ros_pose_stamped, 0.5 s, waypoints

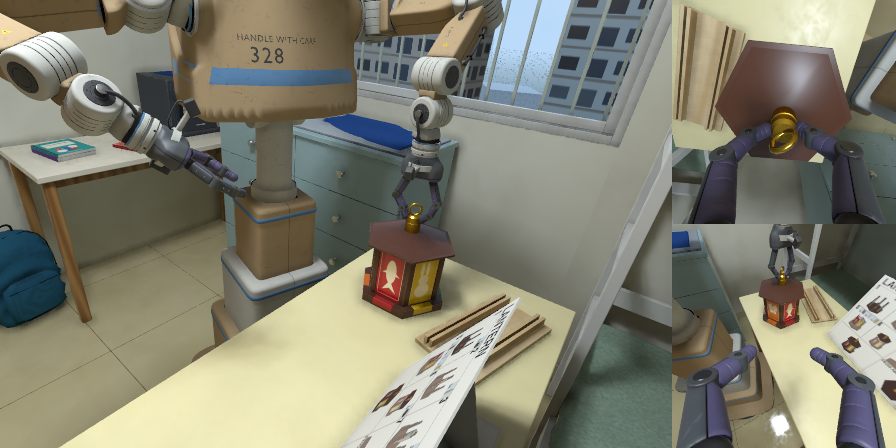R 293 -223 337, 17 80 -57, 98 -21 0, 62, tips 0 -40 146, 0 39 147. L 365 179 221, 1 1 -100, -90 -44 -1, 24, tips 0 20 146, 0 -20 146. Base. Camera 914 -453 597, -72 53 -45, 56 82 7
right_pose: {position: {x: 0.2935, y: -0.2232, z: 0.3373}, orientation: {x: -0.689, y: -0.557, z: -0.360, w: 0.292}}
right_gripper: {position: 0.0618}
right_thumb: {thumb_x: 0.0000, thumb_y: -0.0398, thumb_z: 0.1461}
right_index: {index_x: 0.0000, index_y: 0.0386, index_z: 0.1466}
left_pose: {position: {x: 0.3653, y: 0.1793, z: 0.2207}, orientation: {x: -0.849, y: 0.529, z: 0.000, w: 0.007}}
left_gripper: {position: 0.0238}
left_thumb: {thumb_x: 0.0000, thumb_y: 0.0201, thumb_z: 0.1459}
left_index: {index_x: 0.0000, index_y: -0.0203, index_z: 0.1463}
base: {forward: 0.0000, left: 0.0000, turn_left: 0.000}

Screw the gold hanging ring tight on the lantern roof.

right_pose: {position: {x: 0.2934, y: -0.2231, z: 0.3373}, orientation: {x: -0.689, y: -0.558, z: -0.359, w: 0.291}}
right_gripper: {position: 0.0626}
right_thumb: {thumb_x: 0.0000, thumb_y: -0.0399, thumb_z: 0.1461}
right_index: {index_x: 0.0000, index_y: 0.0397, index_z: 0.1466}
left_pose: {position: {x: 0.3656, y: 0.1788, z: 0.2226}, orientation: {x: -0.813, y: 0.583, z: 0.000, w: 0.007}}
left_gripper: {position: 0.0089}
left_thumb: {thumb_x: 0.0000, thumb_y: 0.0046, thumb_z: 0.1396}
left_index: {index_x: 0.0000, index_y: 0.0007, index_z: 0.1382}
